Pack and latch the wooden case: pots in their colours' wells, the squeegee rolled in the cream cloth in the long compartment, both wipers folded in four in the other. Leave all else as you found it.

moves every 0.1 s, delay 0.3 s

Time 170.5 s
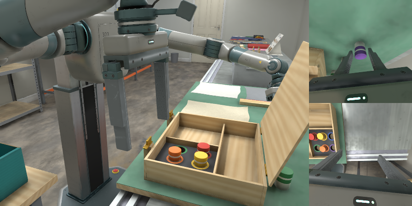C520 R498551347508600496450500413128e413514362 L638604454510582444598500517052e579538559

L500499501500500500496
L500499501500500500496
L499499501500500500496
L499499501500500500496
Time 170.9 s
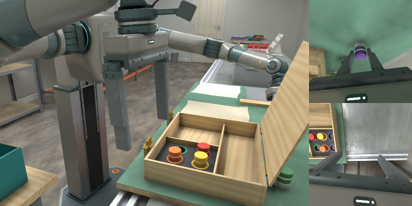C520 R498551347508600496450500413128e413514362 L638604454510582444598500517044e579538559

L499499502500500500496
hold
L499499502499500500496
hold
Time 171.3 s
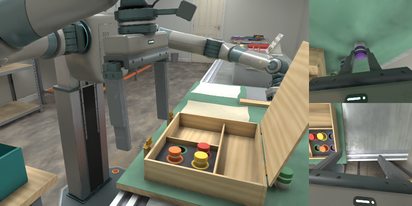C520 R498551347508600496450500413128e413514362 L638604454510582444598500517039e579538559

hold
hold
L498491506
L497482512
L494470522
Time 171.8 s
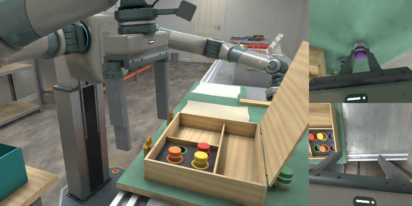C520 R498551347508600496450500413128e413514362 L638604454510582443598500517039e579538560

L489462531
L482457538500501500500
L474455541500502500500e503475552
L464456540500504501500e501474551
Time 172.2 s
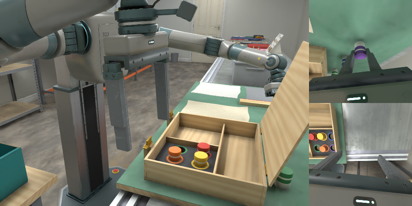C520 R498551347508600496450500413128e413514362 L636598459510582444598500518039e580534567

L455459536500506501500
L446463529500507501500
L440467520500508501500
L435470510500508501500
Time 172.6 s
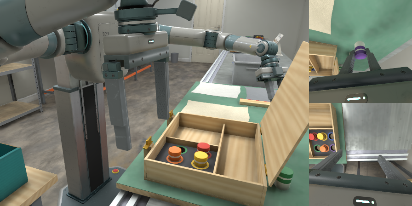C520 R498551347508600496450500413128e413513362 L627584471509582443599500515039e581526584

L433473501500508501500
L432476492500508500500
L432478486500507500500
Re504500500 L433480479500507500500e503487484
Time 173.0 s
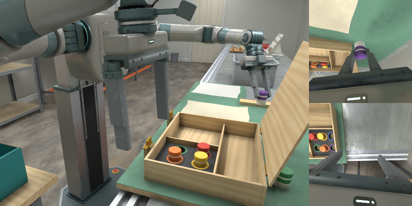C520 R498551347508600496450500413128e413513362 L608575475504582443600500507039e579521595

L434483475500507501500e504487475
L436485471500508501500
L437486467500508501500
L439488464500508500500
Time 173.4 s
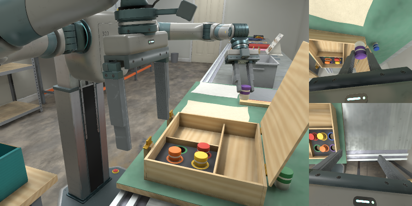C520 R498551347507600496450500413128e413513362 L588569469501582443600499500039e580517592

L440489461500507500500
L442491459500507500500
L443492457500507500500e500494446
L445494455499507500500e497494442
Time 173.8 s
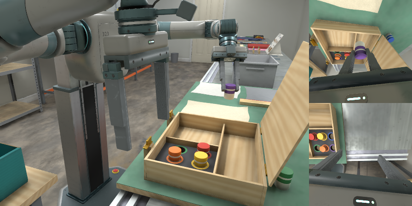C520 R498551347507600496450500413128e413513362 L570565458496582443600500492039e581515581

L447495454499507501500e495494442
L448497453499508501500
L450498451499508500500
L450500450500507500500
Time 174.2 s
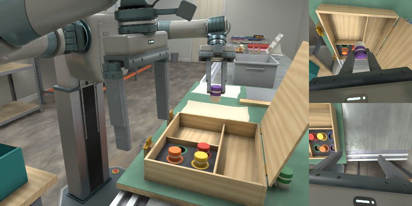C520 R497551347507600496450500413128e413513362 L551563441491582444599500484039e581512563

L452502449500507500500
L453505448499507500500
L454508448499507500500e477506438
L456512447499507500500
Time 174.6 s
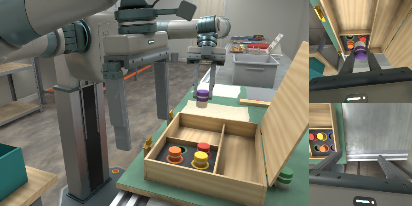C520 R498551347507600496450500413128e413513362 L538564427487582445597500477039e577512544

L458516447499507500500
L461523449
L465530451499504500500
L471540457
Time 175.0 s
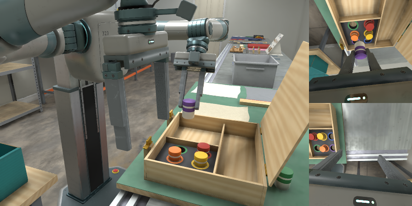C520 R498551347508600496450500413128e413513362 L524567410482582446595501469039e570514525

L476548463
L484552474
L490552484
L495544492
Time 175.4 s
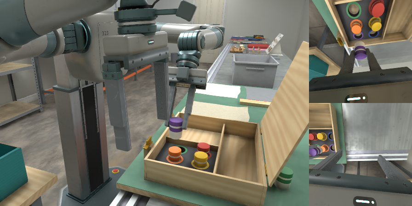C520 R497551347508600496450500413128e413513362 L515578396480582447594501466039e562521510

L497534497
L499520500
L499510501
hold
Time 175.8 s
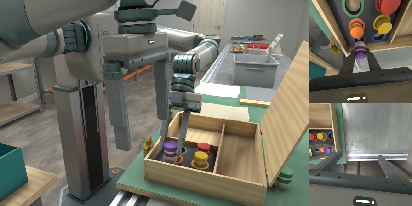C520 R498551347508600496450500413128e413513362 L512593391480582446594500466039e558531506

hold
hold
L500499502
hold
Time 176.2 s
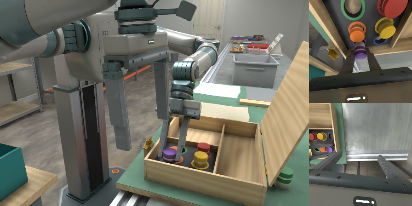C520 R498551347508600496450500413128e413513362 L512596391480582446594500466039e557533506

hold
hold
L500498502
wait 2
L500500502
L500501502
L500502502
L500503502
L500503502
L500504502
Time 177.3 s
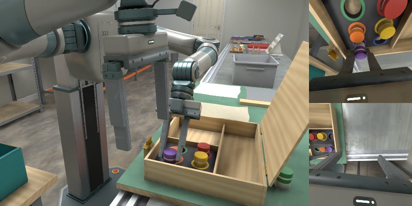C520 R498551347508600496450500413128e413513362 L512596391480582446594500466039e557533506

L500505501
L499506501
L499507501
L499508502
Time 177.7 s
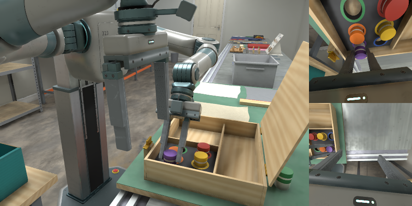C520 R498551347508600496450500413128e413513362 L513598391480582446594500466039e557534507

L500508502e498503497
L500508502
L500505501
hold
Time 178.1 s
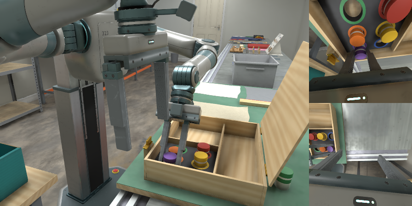C520 R498551347508600496450500413128e413513362 L512600391480582446594500466039e557536507

hold
hold
hold
L500499502500500500510
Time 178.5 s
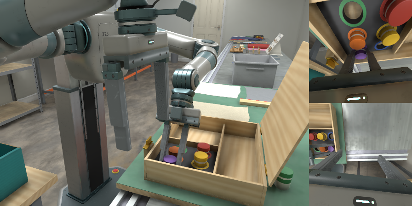C520 R498551347508600496450500413128e413513362 L512602391480582446594500466039e557536506

hold
hold
hold
hold
hold
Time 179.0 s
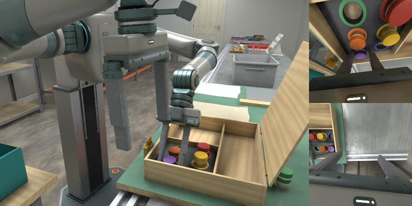C520 R498551347508600496450500413128e413513362 L512602391480582446594500466049e557536506

L500489503
L502479507
L506465514
L510457522
L517453532
L523454541
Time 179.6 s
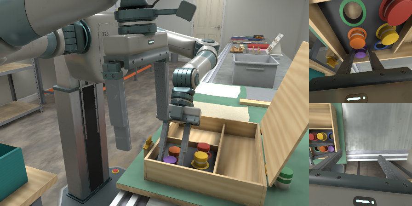C520 R498551347508600496450500413128e413513362 L513599392480582446594500466049e558533508

L529459548499499500500
L533465553497498501503
L536471555496497501500
L538477557495497501500e530494568
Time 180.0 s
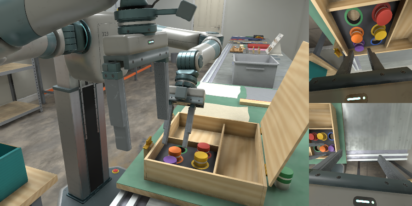C520 R498551347508600496450500413128e413513362 L518586401480582446594500466049e566525518

L540481557495497502500e526495569
L542485557494497502503
L544488556494497502500
L545491555494497502500
